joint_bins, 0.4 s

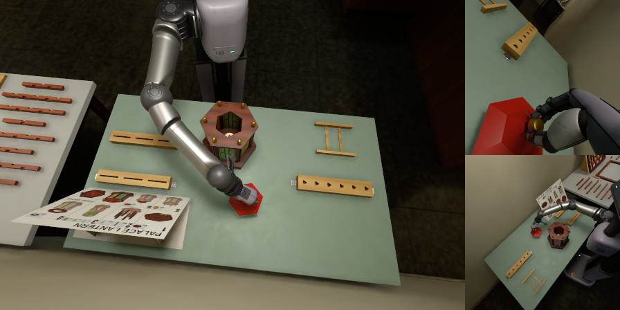R joints 84 21 80 59 -71 -43 -28, 625 3 101, -1 0 -100, 55 84 0, 14, tips 12 24 105, 20 50 106, 5 52 105, -9 34 50. Torso joints 762. Base. Camera 747 -78 865, -35 6 -93, 15 99 1

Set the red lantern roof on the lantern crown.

155 133 148 134 135 88 126 1 128 130 127 128 127 128 128 127 128 128 129 127 128 128 128 128
